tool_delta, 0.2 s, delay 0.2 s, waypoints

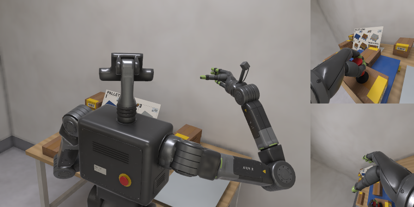R 246 441 1293, -86 3 52, 52 2 86, 96, tips 15 -12 123, 21 106 124, 4 106 125, -13 107 122, -28 104 102. L -46 885 1398, 31 84 45, 41 30 -86, 0, tips 23 -52 118, 23 -64 122, 6 -70 124, -10 -29 84, -18 -32 68. Base. Camera 1832, 2 41 91, 100 -5 0

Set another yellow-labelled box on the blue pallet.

R500500500500500500500t500500500 L500497503500500500500t492473480i498516495m500516493r499496507l499500500 B500500500
